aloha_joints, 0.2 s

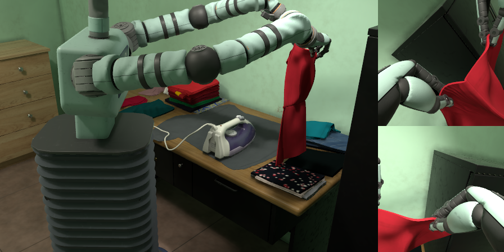R joints 97 40 -65 54 -94 50 -159, 700 -44 488, 9 63 -77, 97 12 21, 0, tips 13 35 105, 18 44 106, 3 42 105. L joints 100 39 -61 64 87 -81 69, 678 74 487, 20 -10 -97, -97 9 -21, 0, tips 13 -32 105, 18 -41 105, 3 -41 107. Torso joints 293. Camera 331 -1213 788, -2 91 -42, 100 2 -1
[1.754, 0.675, -1.067, 1.116, 1.518, -1.415, 1.196, 0.00, 0.013, -0.032, 0.105, 0.018, -0.041, 0.105, 0.003, -0.041, 0.107, 1.696, 0.703, -1.132, 0.939, -1.638, 0.881, -2.777, 0.00, 0.013, 0.035, 0.105, 0.018, 0.044, 0.106, 0.003, 0.042, 0.105, 0.293]

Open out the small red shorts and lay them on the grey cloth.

[1.754, 0.675, -1.067, 1.115, 1.518, -1.415, 1.197, 0.00, 0.020, -0.074, 0.075, 0.014, -0.013, 0.087, 0.006, -0.023, 0.095, 1.696, 0.703, -1.133, 0.940, -1.638, 0.880, -2.775, 0.00, 0.020, 0.080, 0.074, 0.014, 0.012, 0.085, 0.004, 0.028, 0.096, 0.293]
